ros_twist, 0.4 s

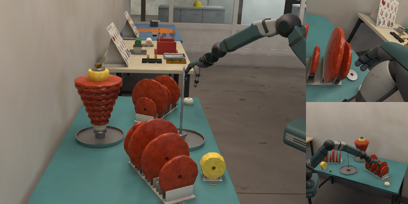R 738 194 181, 13 23 -96, 99 -1 13, 80, tips 15 -1 125, 21 94 126, 4 94 125. Base. Camera -697 1335 665, 80 -51 -31, -53 -85 2

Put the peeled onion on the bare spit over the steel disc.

twist: {linear: {x: 0.183, y: -0.146, z: -0.143}, angular: {x: 0.41, y: 0.11, z: -0.68}}
gripper: {position: 0.076}
thumb: {thumb_x: 0.000, thumb_y: 0.003, thumb_z: 0.000}
index: {index_x: 0.000, index_y: -0.004, index_z: -0.003}
middle: {middle_x: 0.000, middle_y: 0.000, middle_z: 0.000}
cmd_vel: {linear: {x: 0.000, y: 0.000}, angular: {z: 0.000}}
